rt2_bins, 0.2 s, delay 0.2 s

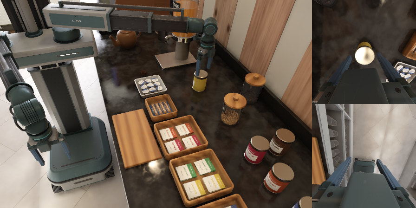R 705 65 126, 0 0 -100, 0 -100 0, 80. L 385 806 126, 0 1 -100, 40 -92 0, 80. Camera 1242 268 828, -68 22 -70, 31 95 0

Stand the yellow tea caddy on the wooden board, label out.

0 128 128 128 128 128 128 0 128 128 128 128 128 128 0
